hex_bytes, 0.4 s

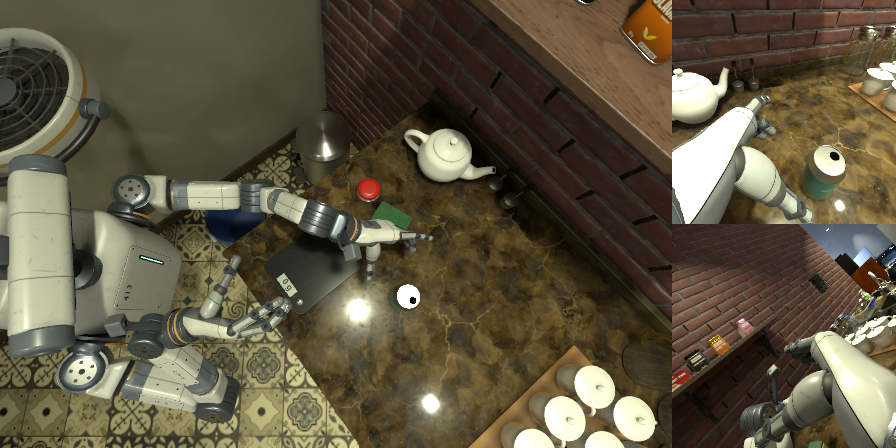R -136 556 49, 63 -8 78, 73 -30 -62, 96, tips 15 -12 123, 21 106 124, 4 106 125, -13 107 122, -28 104 102. L 120 740 105, 32 77 -55, -87 1 -49, 96, tips 15 12 123, 27 -143 97, 4 -106 125, -13 -107 122, -28 -104 102. Camera 1697, -1 97 26, 100 1 0

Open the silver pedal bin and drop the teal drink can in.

8007FF80180080080000080080080080080080080080080080080080080080080087283CABC8017F57DA000800800800800800800800800800800800800800800800
